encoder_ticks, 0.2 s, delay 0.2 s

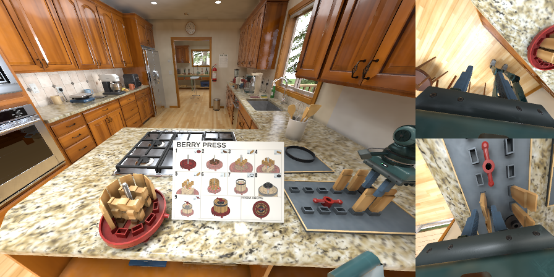R joints 105 104 -99 78 86 -94 -96, 259 -684 139, 1 0 -100, 94 -35 1, 29. L joints 107 80 -84 105 -81 112 -145, 377 424 270, -1 2 -100, 15 -99 -2, 52. Torso joints 486. Base. Camera 116 -29 526, 83 -28 -48, -31 -95 0
3238,3230,916,2930,3025,983,957,29,3265,2954,1088,3240,1122,3319,401,52,486,0,0,2048

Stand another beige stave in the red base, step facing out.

3230,3230,901,2930,3032,1006,957,0,3265,2954,1088,3240,1122,3319,401,52,486,0,0,2048
